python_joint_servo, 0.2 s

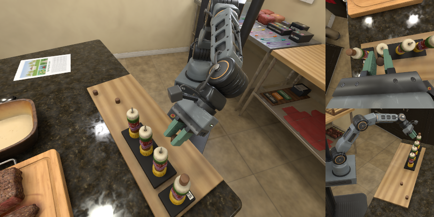R joints -17 34 69 -42 50 -114, 694 95 210, 62 -35 -70, -49 -87 0, 20. Torso joints 495. Base. Camera 908 151 552, -62 -27 -74, -45 89 5
arm.servo_j([-0.299, 0.593, 1.205, -0.729, 0.879, -1.987])
arm.gripper.move(0.020)
torso.move(0.495)
base.move(0.000, 0.000, 0.000)

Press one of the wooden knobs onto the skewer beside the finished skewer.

arm.servo_j([-0.269, 0.625, 1.135, -0.700, 0.889, -2.047])
arm.gripper.move(0.000)
